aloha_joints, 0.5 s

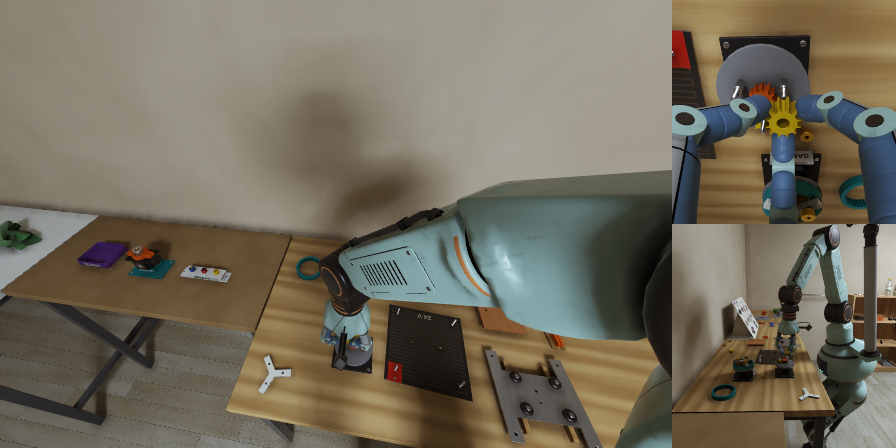R joints -32 6 127 -9 39 -12, 288 188 115, 1 0 -100, 63 77 0, 20, tips 0 -19 145, 15 9 146, -15 8 146. Torso joints 215. Base. Camera 59 210 669, 74 0 -68, 0 -100 0
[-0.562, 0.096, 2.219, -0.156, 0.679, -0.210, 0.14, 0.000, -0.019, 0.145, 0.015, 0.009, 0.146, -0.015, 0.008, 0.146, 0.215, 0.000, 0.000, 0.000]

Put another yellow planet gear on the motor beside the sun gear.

[-0.568, 0.107, 2.221, -0.161, 0.669, -0.207, 0.03, 0.000, -0.008, 0.140, 0.000, 0.002, 0.138, 0.000, 0.000, 0.138, 0.215, 0.000, 0.000, 0.000]
